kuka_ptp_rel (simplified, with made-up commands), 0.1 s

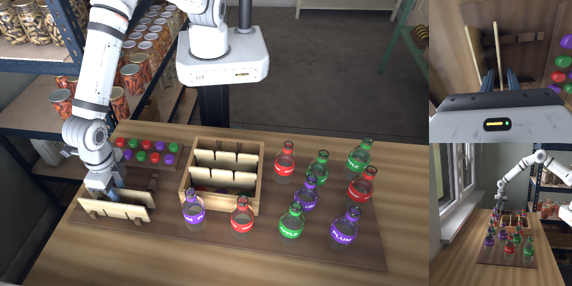R joints 25 52 82 0 45 -103, 629 -267 73, 0 0 -100, -98 22 0, 28. Torso joints 536. Camera 1067 11 702, -69 -1 -73, 4 100 -5

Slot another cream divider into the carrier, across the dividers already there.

PTP_REL {A1 -0.02, A2 0.24, A3 -0.19, A4 0.00, A5 -0.03, A6 0.02}
